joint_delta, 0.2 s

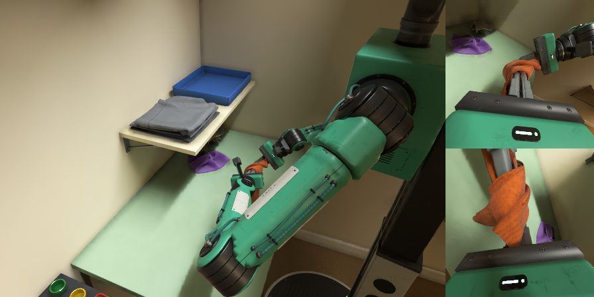R joints 6 34 -53 117 1 -48 149, 452 -63 194, 61 43 -67, 75 -4 66, 7. L joints 33 47 -83 110 110 -5 124, 421 22 237, 26 -90 -34, -90 -35 25, 3. Torso joints 920. Base. Camera 63 836 953, 43 -71 -56, -85 -53 2

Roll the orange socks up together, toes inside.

R498487498504492487498498 L500500500500500500500501 B500500500
